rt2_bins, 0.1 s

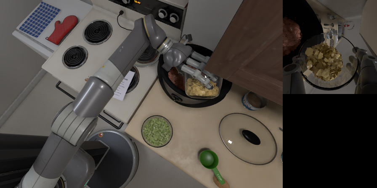R 370 716 313, 90 -7 -44, 43 -14 89, 139, tips 0 -88 176, 30 81 181, 0 74 180, -30 70 179. Camera 359 423 879, -26 20 -94, 84 54 -12

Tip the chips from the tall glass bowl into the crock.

0 127 131 128 116 121 131 48 128 128 128 128 128 128 128 128 128 128 128 128
